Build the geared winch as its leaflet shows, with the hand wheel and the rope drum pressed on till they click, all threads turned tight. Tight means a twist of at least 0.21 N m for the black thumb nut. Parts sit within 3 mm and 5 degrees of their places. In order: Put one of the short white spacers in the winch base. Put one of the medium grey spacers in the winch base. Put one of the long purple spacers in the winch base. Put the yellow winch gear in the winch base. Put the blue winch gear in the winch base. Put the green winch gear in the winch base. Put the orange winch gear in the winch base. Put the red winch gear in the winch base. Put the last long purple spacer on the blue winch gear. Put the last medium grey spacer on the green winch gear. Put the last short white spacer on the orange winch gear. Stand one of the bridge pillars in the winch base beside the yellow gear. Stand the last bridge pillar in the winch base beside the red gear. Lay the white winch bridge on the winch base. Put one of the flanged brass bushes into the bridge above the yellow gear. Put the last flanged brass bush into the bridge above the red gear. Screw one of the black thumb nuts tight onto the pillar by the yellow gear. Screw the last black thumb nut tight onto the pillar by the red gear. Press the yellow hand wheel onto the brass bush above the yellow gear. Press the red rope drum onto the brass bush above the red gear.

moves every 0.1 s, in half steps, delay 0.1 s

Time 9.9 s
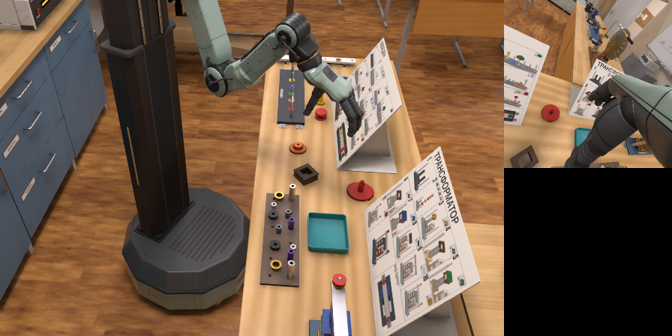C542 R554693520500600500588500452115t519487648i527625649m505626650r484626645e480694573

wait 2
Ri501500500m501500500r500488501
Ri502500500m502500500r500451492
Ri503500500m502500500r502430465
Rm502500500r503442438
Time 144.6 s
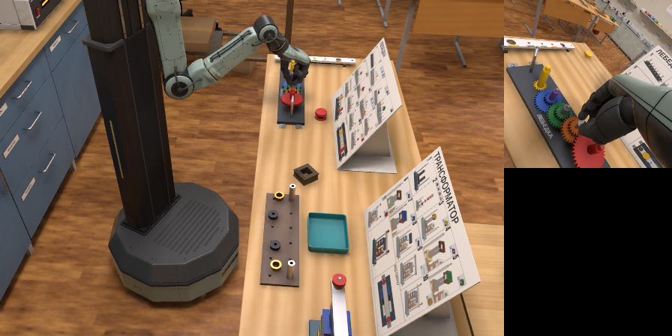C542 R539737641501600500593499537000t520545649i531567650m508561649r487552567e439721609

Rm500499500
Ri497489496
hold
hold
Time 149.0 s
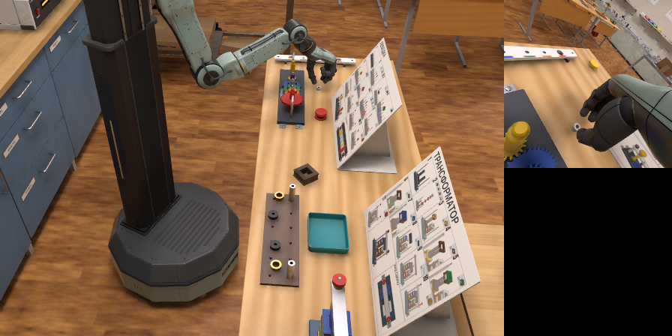C542 R568750666502600499593498537023t520535648i531576650m508576650r487548579e463717620

hold
hold
R500512500
R500526502
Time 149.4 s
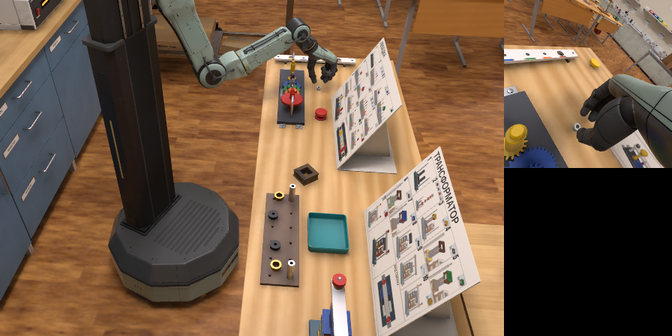C542 R568750666500600500593500537023t520535648i531577650m508577650r487548580e464716620

R500532502
R500530500t500501500i500498500m500498500
R500524498t500504500i500495500m500495500
R500518500i500495500
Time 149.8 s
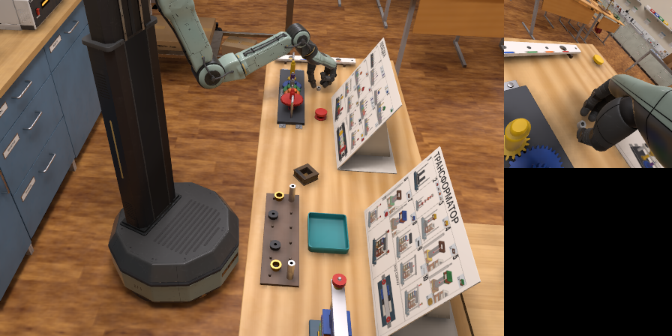C542 R568756666499600500593501537023t520535648i531577650m508577650r487548580e464717620

R500510500t500504500i500494500m500495500
Rt500503500i500494500m500495500
Rt500503500i500494500m500495500
Rt500504500i500494499m500495500
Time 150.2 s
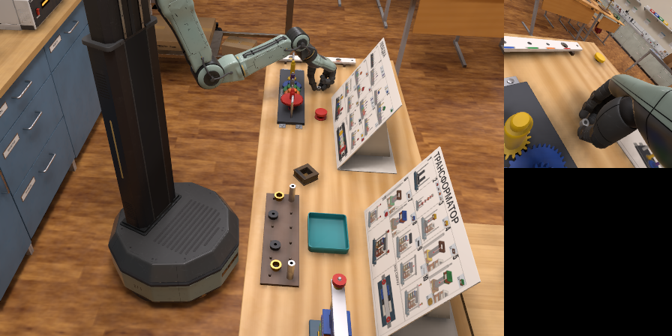C542 R568758666500600500593500537010t520541648i531569650m508570650r487548580e463717619

Rt500499500i500493499m500495500
Rt500504499i499498499m499499499r500500499
Rt500509497i498497499m499497498r500500497
Rt501515495i498497498m499496497r500500496
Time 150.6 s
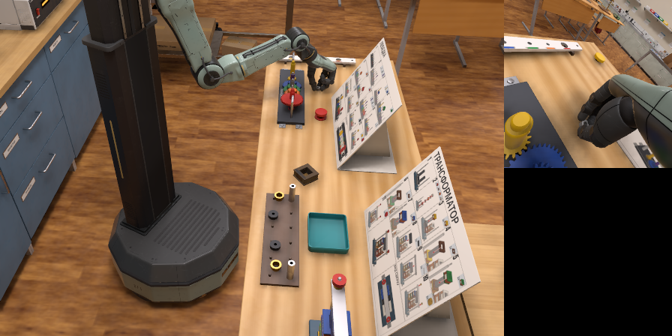C542 R568758666500600500593500537007t520540649i531565650m508567650r487548579e463717619

R498496498t501513496i499495498r500500496
R490472491i499494498m500495498r500500496
R481446483i499493498r500500497
R460438466r500500497
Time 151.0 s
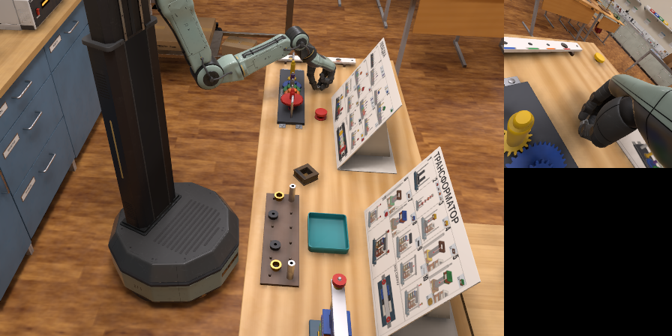C542 R566754665500600500593500537005t520543648i531566650m508567650r487548574e462717619

R444442453m500494497r500501497
R436448444
R434456442r500501497
R432462442
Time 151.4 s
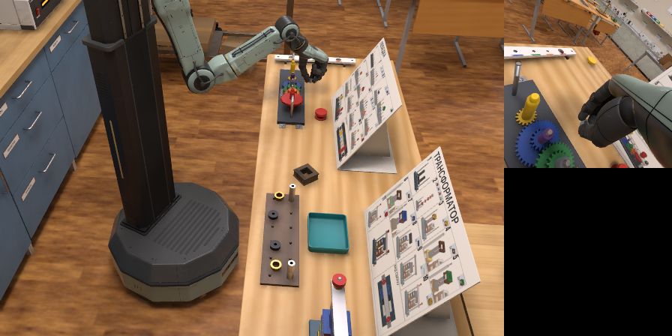C542 R554742654501600500593499537005t520543648i531566650m508567649r487549571e451720614

R434468444
R446484452r500502498
R460498464
R479502481
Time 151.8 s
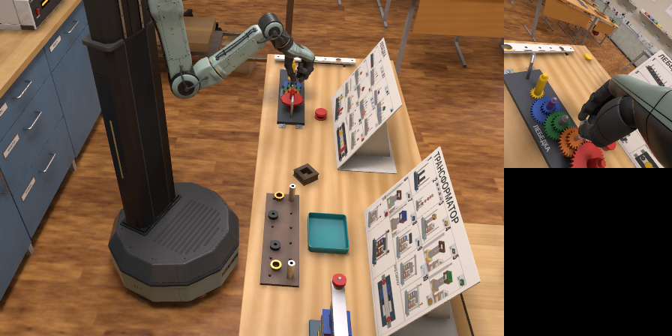C542 R541736643501600501593499537005t520543648i531566650m508567649r487551568e440721610

hold
hold
R500500500
hold
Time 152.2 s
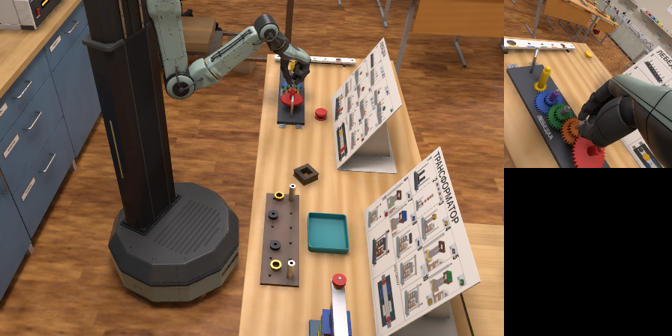C542 R540737642500600500593500537005t520543648i531566650m508567649r487552567e440721610

R500504498
R502510498
R502512500
R500510500
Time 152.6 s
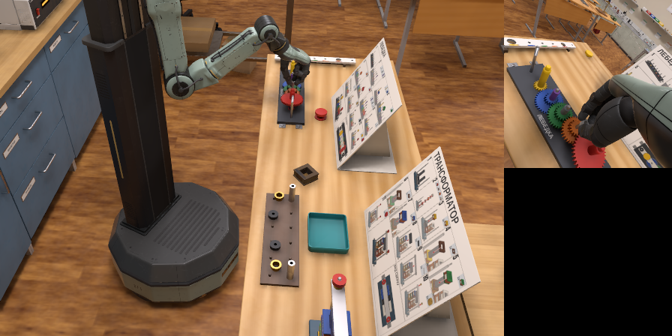C542 R540738641500600500593500537005t520543648i531566650m508567649r487552567e439721610

R500510500
R498512498
R500500500
hold
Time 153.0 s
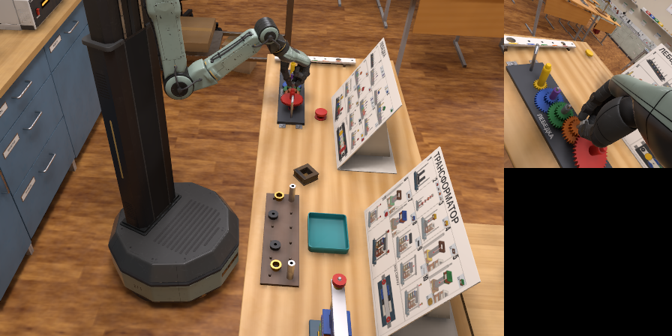C542 R540739641500600500593500537004t520543648i531566650m508567649r487552567e439721609

hold
hold
hold
hold
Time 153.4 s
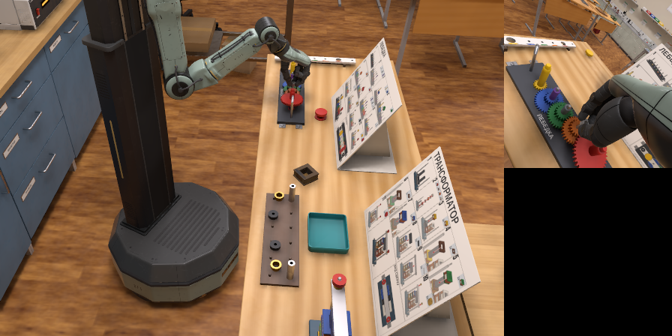C542 R540739641500600500593500537004t520543648i531566650m508567649r487552567e439721609

hold
R498498500
R498494498
hold
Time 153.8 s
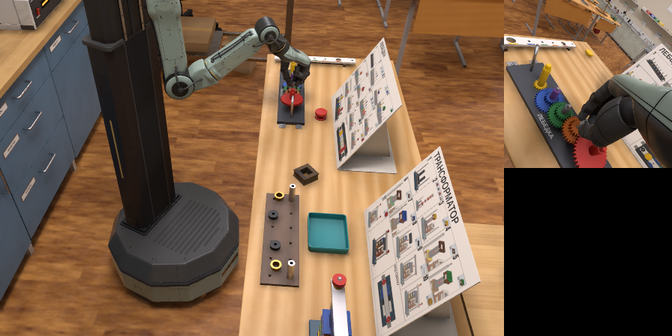C542 R540739641500600500593500537004t520543648i531566650m508567649r487552567e439721609

R498496500
R498502500
R500508500
R500510500
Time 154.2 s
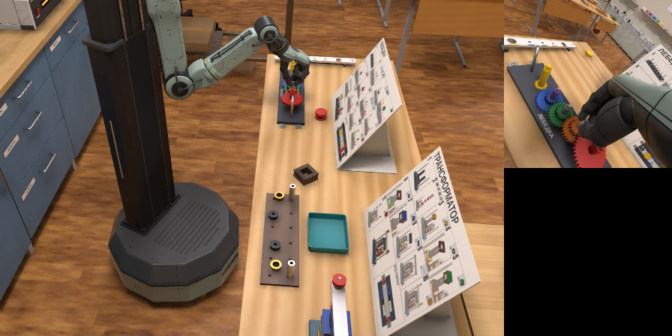C542 R539739641500600500593500537004t520543648i531566650m508567649r487552567e439721609

R500510500
R500514500
R500500500
hold
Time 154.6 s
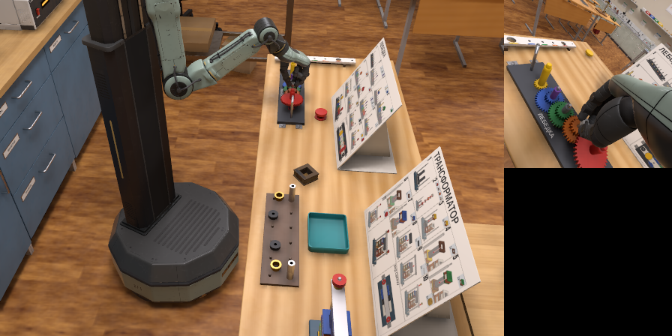C542 R539739641500600500593500537004t520543648i531565650m508567649r487552567e438721609

hold
hold
hold
hold
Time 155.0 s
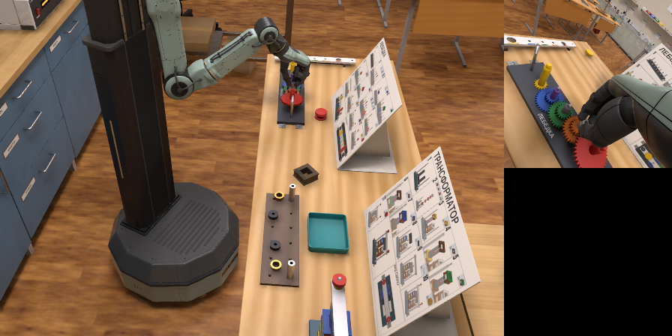C542 R539739641500600500593500537004t520543648i531565650m508567649r487552567e439721609

hold
R500498500
R500494500
hold
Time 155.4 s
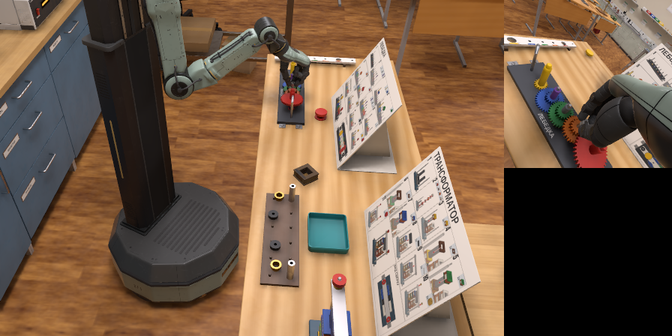C542 R539738641500600500593500537004t520543648i531565650m508567649r487552567e439721609

hold
R500502502
R500508502
R500510500
R500510500
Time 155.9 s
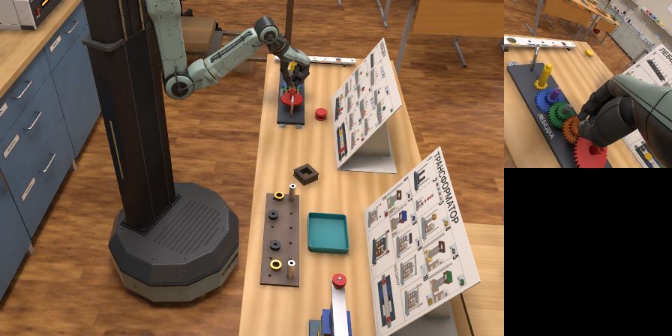C542 R539739642500600500593500537004t520543648i531565650m508567649r487552567e439721609

R500512498
R500512498
R500510498i498493497m500495498
R500510498
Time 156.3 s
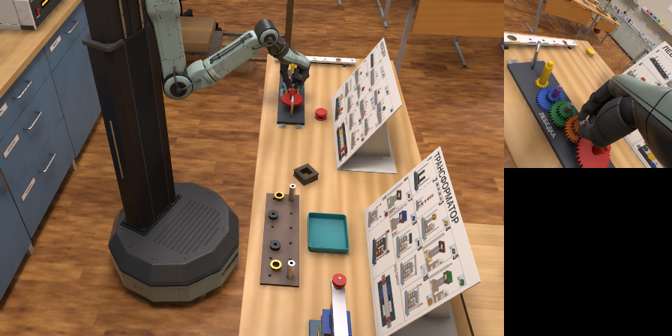C542 R539741642500600500593500537004t520543648i531566650m508567649r487552567e438721609

R500510498
R500510498
R500508498
hold
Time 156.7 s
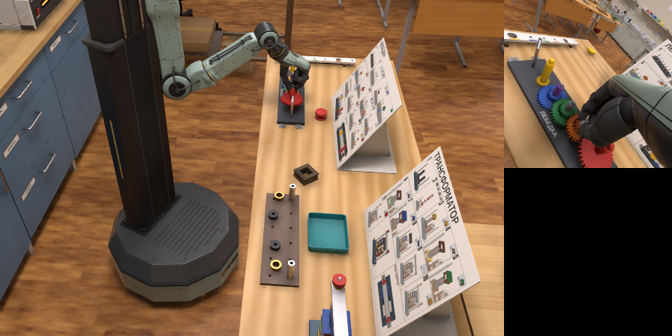C542 R539744642500600500593500537005t520543648i531566650m509567649r487552567e436721609

hold
R500502498t501506499i499496499m500497499
R500500498t500501500i500499500m500499500
Rt500499500i500501500m500501500
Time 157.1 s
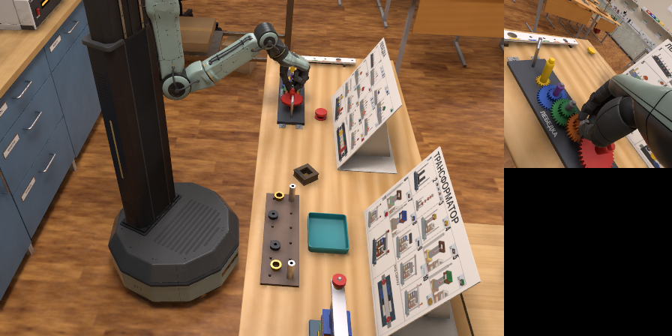C542 R539744642500600500593500537005t520542648i531566650m509567650r487552567e436721609

hold
Rt500499499i500501499m500501499
Rt500499500m500501500
Rt500495500i499504500m500505500
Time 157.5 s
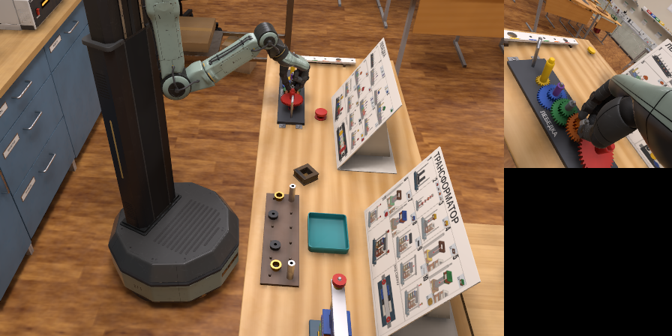C542 R539744642500600500593500537009t520541648i532568650m509569649r487552567e436721609

Rt500494500i500509500m500509500r500498505
Rt500496500i500510500m500507500r500499506
Ri499509500r500499506
Ri499501500m499500500r500499507
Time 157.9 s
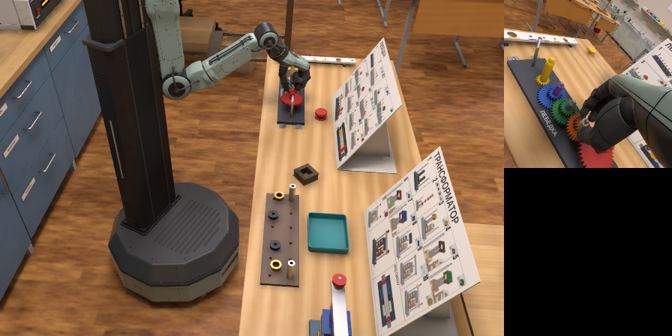C542 R539744641500600500593500537022t520536648i531577650m509577649r487550572e436721609

R500494500
R499464494i500497500r500499504
R500434486t499499500i500501500m500501500r500499502
R499426460i500501500
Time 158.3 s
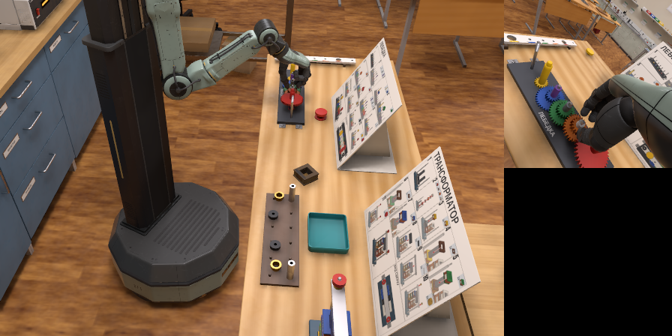C542 R539738641500600500593500537022t520536648i530577650m508577649r487549579e438721609

R497434432
R495452410
R493474398
R493490394
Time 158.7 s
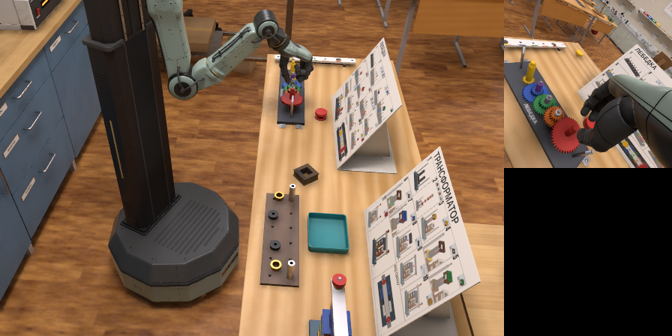C542 R538726622500600501593499537024t519535648i530578650m508578649r487548579e444721608

R493498394
R495504393
R494508391
R492510392
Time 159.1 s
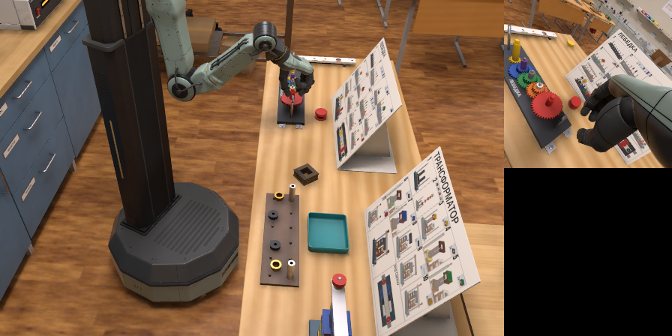C542 R537726599500600501593499537024t519535648i530578650m508578649r487548579e446721605

R492510392
R493510394
R495510393
R495510393
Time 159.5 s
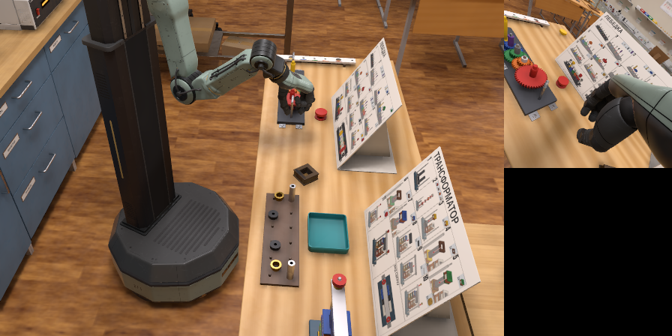C542 R535728578500600501593499537024t519535648i530578650m508578649r487548579e449720600

R493508394
R493508394
R493508394
R493510396
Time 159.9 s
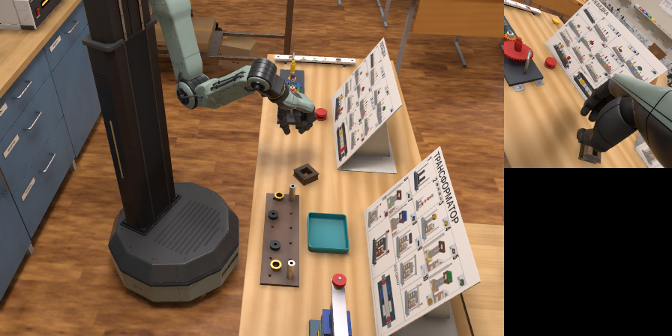C542 R534730554500600501593500537024t519535648i530578650m508578649r487548579e455718590

R495510395
R495510395
R493510396
R493514398
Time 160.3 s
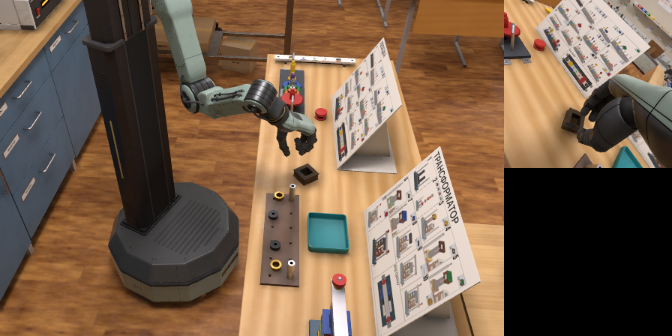C542 R533732531500600501593500537024t519535648i530578650m508578649r487548579e459713577

R494516404
R495520422
R497522444
R497514472
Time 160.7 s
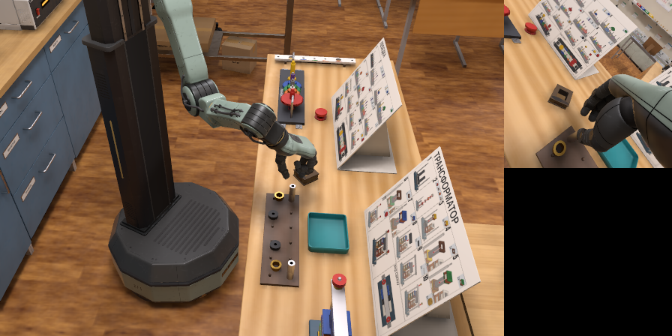C542 R531737510500600501593500537024t519535648i530578650m508578649r487548579e463706563

R499504492
hold
hold
hold
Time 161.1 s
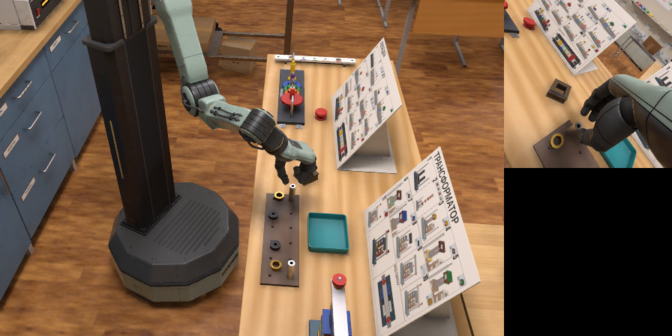C542 R531738509500600500593500537024t519535648i530578650m508578649r487548579e463706563

hold
R502510502
R502522502
R502530502
R502534500i500499500m500499500
